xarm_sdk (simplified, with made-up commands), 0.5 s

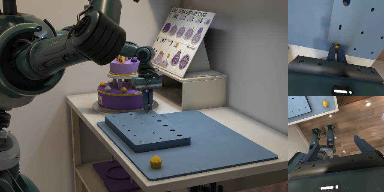R 231 -260 375, 0 0 -100, 0 -100 0, 110. L 540 230 58, 0 -10 -100, -100 0 0, 7. Base. Camera -88 -1372 557, 35 90 -26, 93 -36 -1
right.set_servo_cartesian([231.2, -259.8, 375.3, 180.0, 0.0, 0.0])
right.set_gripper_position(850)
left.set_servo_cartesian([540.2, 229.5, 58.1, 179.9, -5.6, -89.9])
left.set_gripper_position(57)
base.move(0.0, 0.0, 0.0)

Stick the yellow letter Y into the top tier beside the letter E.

right.set_servo_cartesian([231.3, -259.8, 375.1, 180.0, 0.0, 0.0])
left.set_servo_cartesian([540.6, 230.4, 84.8, 180.0, -5.6, -89.9])
left.set_gripper_position(2)
